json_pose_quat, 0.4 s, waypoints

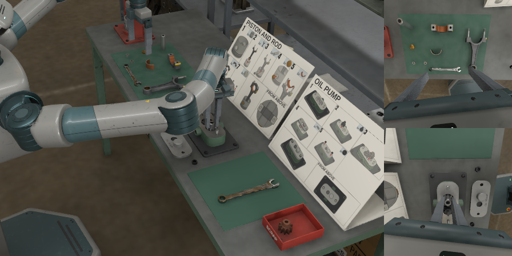R 673 -294 869, 0 0 -100, -95 31 0, 21. L 660 196 953, 0 0 -100, 0 -100 0, 128. Base. Camera -193 -1442 1958, 45 65 -61, 84 -55 2
{"right": {"position": [0.673, -0.294, 0.869], "rotation": [0.001, 0.588, -0.809, -0.001], "gripper": 0.021}, "left": {"position": [0.660, 0.196, 0.953], "rotation": [0.001, -1.000, -0.001, 0.001], "gripper": 0.128}, "base": [0.000, 0.000, 0.000]}

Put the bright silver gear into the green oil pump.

{"right": {"position": [0.673, -0.293, 0.863], "gripper": 0.011}, "left": {"position": [0.660, 0.196, 0.954]}}
